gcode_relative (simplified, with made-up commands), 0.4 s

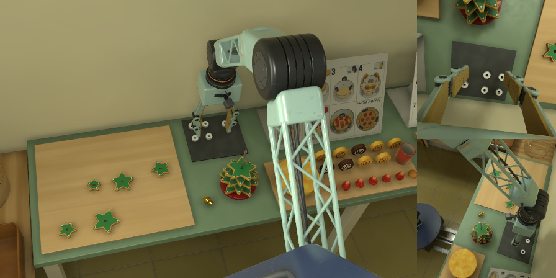R 901 0 86, 0 0 -100, 0 100 0, 92. Base. Camera -92 374 1424, 57 -21 -80, -24 -97 8

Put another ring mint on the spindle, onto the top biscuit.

G91 G1 X13.3 Y3.0 Z-15.9 A-0.1 B0.2 C-0.1 S40.7
